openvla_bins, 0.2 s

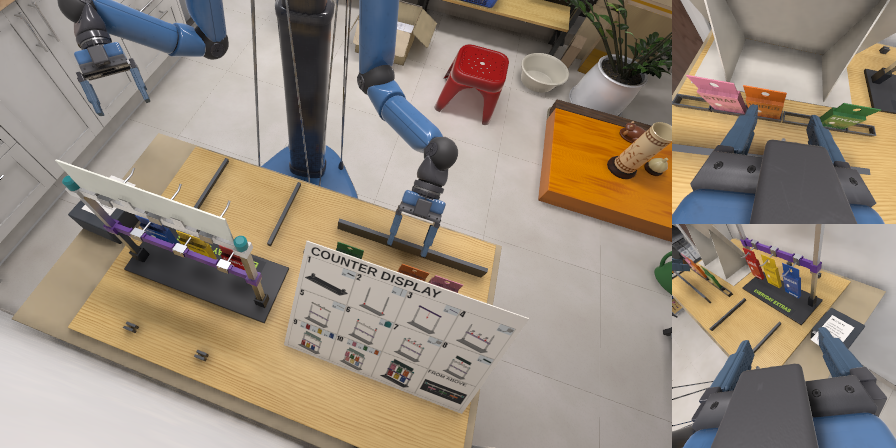R -496 -281 865, 35 92 16, -89 38 -26, 94. L 169 50 880, -31 94 16, -94 -32 12, 72. Base. Camera 1763, 5 -48 -88

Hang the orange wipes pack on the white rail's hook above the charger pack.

128 128 128 128 128 128 255 144 140 133 129 129 128 194 128 128 128
